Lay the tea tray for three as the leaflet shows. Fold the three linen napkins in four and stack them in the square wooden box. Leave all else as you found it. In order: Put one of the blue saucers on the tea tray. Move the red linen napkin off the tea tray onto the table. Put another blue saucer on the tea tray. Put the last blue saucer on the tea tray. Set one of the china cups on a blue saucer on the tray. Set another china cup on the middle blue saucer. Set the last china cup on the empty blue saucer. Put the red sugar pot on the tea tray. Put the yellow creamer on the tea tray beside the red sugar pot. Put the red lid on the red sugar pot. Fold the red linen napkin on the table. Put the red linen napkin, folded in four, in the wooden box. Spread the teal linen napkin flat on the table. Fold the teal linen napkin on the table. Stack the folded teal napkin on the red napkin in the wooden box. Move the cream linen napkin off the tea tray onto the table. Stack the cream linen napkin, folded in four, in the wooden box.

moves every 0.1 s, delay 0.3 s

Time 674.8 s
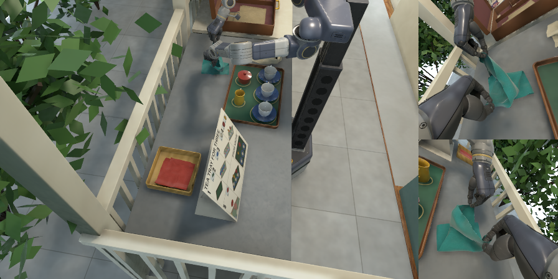C555 R504777629499600499429499430000t515540623i518551624m507545563r490543555l478542550e576685685 L500787591498600504526504403000t516460623i516445624m507455563r490457556l478458551e528695501

Le507534486
R501500500500500501500 Le508537490
Le510540492
Le512540494
Le513541499
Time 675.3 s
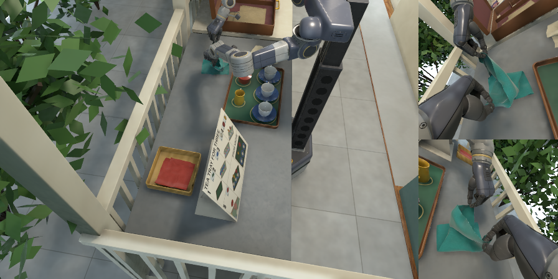C555 R504777629499600499429499430000t515540623i518551624m507545563r490543555l478542550e576685685 L500787591498600504526504403000t516460623i516445624m507455563r490457556l478458551e531712494

R501499499 Le514541503
Le515539506
Re501507503 Le511527506
Re505518508
Re508527511
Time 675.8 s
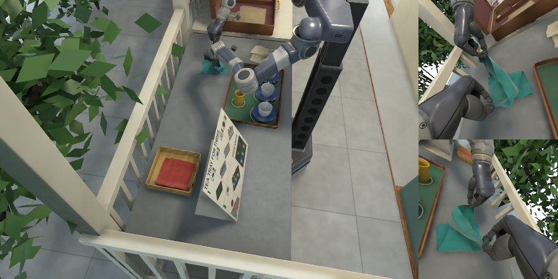C555 R504777629499600499428498430000t515540623i518551624m507545563r490543555l478542550e576685685 L500787591498600504526504404000t516460623i516445624m507455563r490457556l478458551e538734493

Re510530511
Re509535509
Re510538507 Le499498502
Re509539504
Re509542501
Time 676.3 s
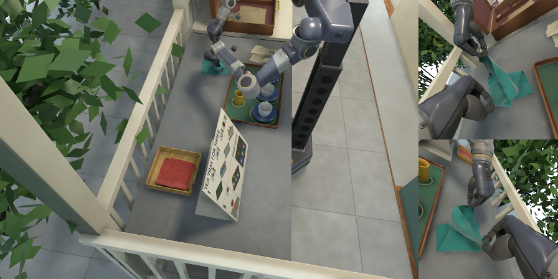C555 R504777629499600499429498430000t515540623i518551624m507545563r490543555l478542550e581698691 L500787591498600504526504404000t516460623i516445624m507455563r490457556l478458551e540736493

R501499499e509543498
Re508543494
R501499499e507543490
Re505542486
Re504541482
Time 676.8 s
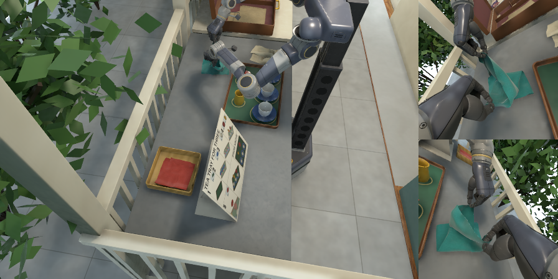C555 R504777629499600499428498430000t515540623i518551624m507545563r490543555l478542550e587721691 L500787591498600504526504404000t516460623i516445624m507455563r490457556l478458551e539736493

Re503539479
R501499500e501529482 L501498499499499500500
R502497501501501499500e498512491 L501494499498498499500
R503493503502503497500 L500488499497496499500
R504490506504504496500 L499481499495494498500
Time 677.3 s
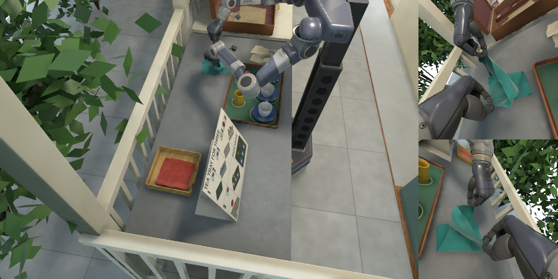C555 R504777629499600499428498430000t515540623i518551624m507545563r490543555l478542550e590742682 L500787591498600504526504404000t516460623i516445624m507455563r490457556l478458551e539736493

R505488508505505495500 L499475498493493497500
R505486508505506495500 L499473498492492497500
R505485508505506495500 L498473497492491497500
R505485509504507495500 L498473497493490497500
R504485509503508496500 L499474497494490497500e490477508
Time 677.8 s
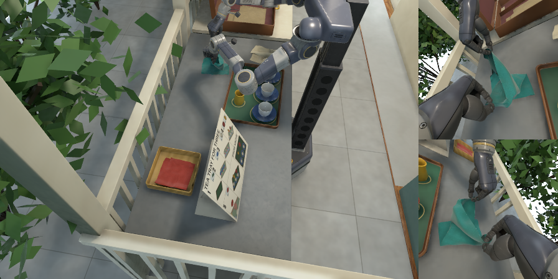C555 R506772632506600505424507436000t515540623i518551624m507545563r490543555l478542550e587738683 L499778590502600494536494407000t515460623i516445624m507455563r490457556l478458551e534728496

R503484508503508497500 L500477497496489498500e492480507
R503483508502509498500 L500480498498488499500e495485504
R503482507501510499500 L500481498499488500500
R503482508500510500500 L500482497499488500500
R502482507500510500500 L501483497500488500500
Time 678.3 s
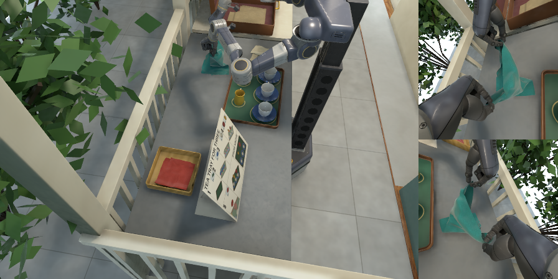C555 R508763638515598509415517450000t515540623i518551624m507545563r490543555l478542550e585731686 L498763588509598485555482418000t515460623i516445624m507455563r490457556l478458551e529717499

R502482507500510500500 L501482497500487500500
R502482507500510500500 L500482497500487501500
R502484507500511501500e501490505 L501483498501488501500
R502484506500511502500 L502485499501488502500
R503485505500511503500 L501485499501488503500
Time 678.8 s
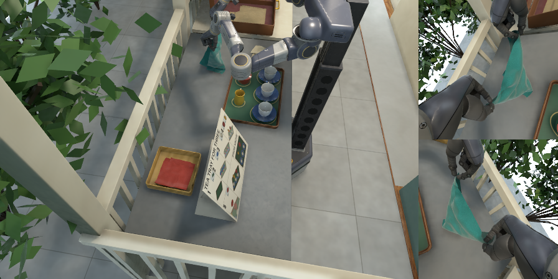C555 R509753642516598506407517467000t515540623i518551624m507545563r490543555l478542550e585727688 L498753587512598487573483434000t515460623i516445624m507455563r490457556l478458551e528711500

R503485505499511503500 L502485500502488503500e498490504
R502486504499510503500 L502486500502488503500e498489504
R502486504500510504500 L502487500501488503500e498491504
R503486504500511505500 L501487499501489504500e498493505
R503487503500511505500 L501486499502489505500e499492501
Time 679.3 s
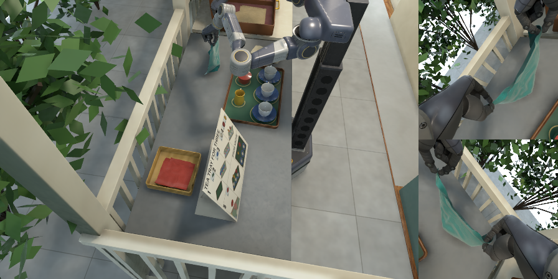C555 R509746645513599502402513485000t515540623i518551624m507545563r490543555l478542550e587724690 L498746587510599492586488451000t515460623i516445624m507455563r490457556l478458551e527706501

R503488502500510506500 L502487499502490507500
R502488501500509508500 L503488498502490508500
R502489501501509508500 L503490498502491508500
R503489501501508508500 L502490499502492508500
R503491501501507507500 L502491499502493506500
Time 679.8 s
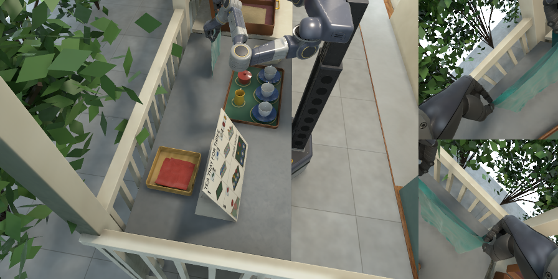C555 R510739647502600500400502505000t515540623i518551624m507545563r490543555l478542550e589723691 L498739587501600497595498469000t515460623i516445624m507455563r490457556l478458551e527702502

R502494500500505505500 L502494499501495504500
R501496500500503503500 L501496499500497503500
hold
hold
hold
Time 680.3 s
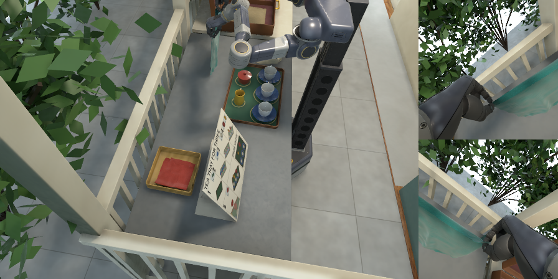C555 R510735648490599502402489518000t515540623i518551624m507545563r490543555l478542550e590723692 L498735587489599500598511483000t515460623i516445624m507455563r490457556l478458551e526700504

hold
L501499499501500500500
hold
hold
hold
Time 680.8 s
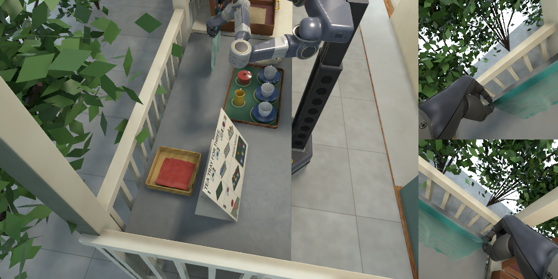C555 R510735648489599502402489518000t515540623i518551624m507545563r490543555l478542550e590723692 L498735587489599500598511483000t515460623i516445624m507455563r490457556l478458551e526700504

hold
hold
hold
hold
hold
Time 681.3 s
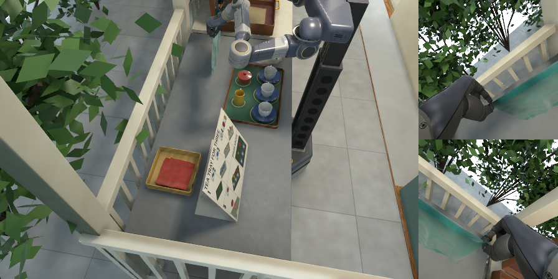C555 R510735648490599502402489518000t515540623i518551624m507545563r490543555l478542550e590723692 L498735587489599501598511483000t515460623i516445624m507455563r490457556l478458551e526700504

hold
hold
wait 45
R503500499 L503501498
R506501498 L506502498
R509502498 L509503498
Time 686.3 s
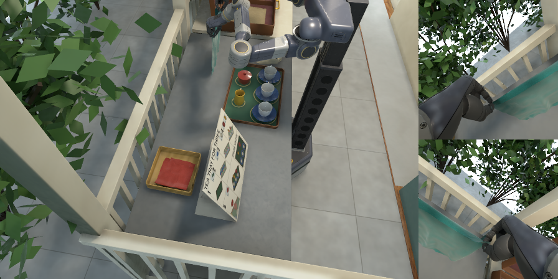C555 R510735648490599502402489518000t515540623i518551624m507545563r490543555l478542550e590723692 L498735587489599501598511483000t515460623i516445624m507455563r490457556l478458551e526700504

R512503498e506501502 L512503497e499499499
R514503497 L514504497e500500498
R515503497 L515505496e500502499
R515504497 L515506496e500503499
R515505497 L515506497e500503500
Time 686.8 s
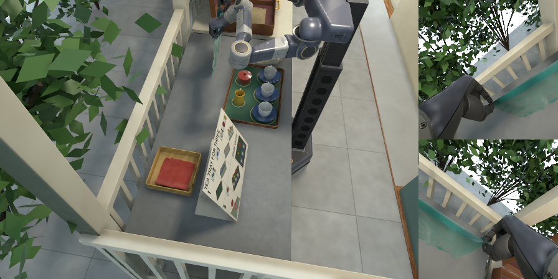C555 R515736647489599502402489518000t515540623i518551624m507545563r490543555l478542550e594724692 L503736586489599501598511483000t515460623i516445624m507455563r490457556l478458551e527700503

R514504497 L514505497
R512503497 L512504497
R510502498 L510503498
R507502498 L507502498
R502502499 L502502499
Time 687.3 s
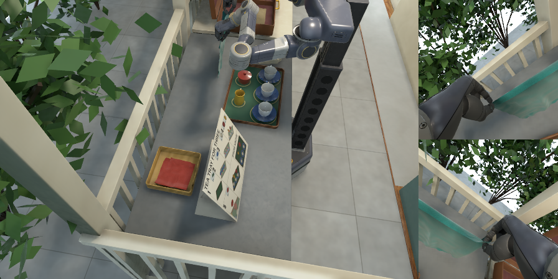C555 R522739646489599502402489518000t515540623i518551624m507545563r490543555l478542550e598727693 L510740585489599501598511483000t515460623i516445624m507455563r490457556l478458551e527702503

R497503500 L497504499
R494506501 L494507500
R491509501500500501500 L491509500500500501500
R489510501 L489510501500500502500
R488510501501500501500 L487510501
